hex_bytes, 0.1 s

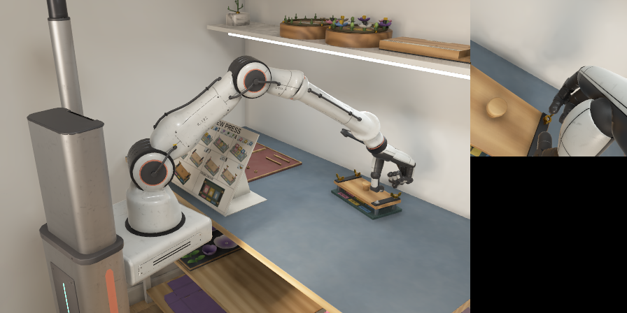R 513 716 1411, 4 100 -4, 91 -2 42, 21, tips 24 37 155, 24 96 157, 9 61 105, -14 57 94, -30 56 85. Base. Camera 799, 0 38 92, 100 1 0

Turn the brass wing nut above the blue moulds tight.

7F68178057E67FC73AD90800800800800800800800800800800800800800800800800800800
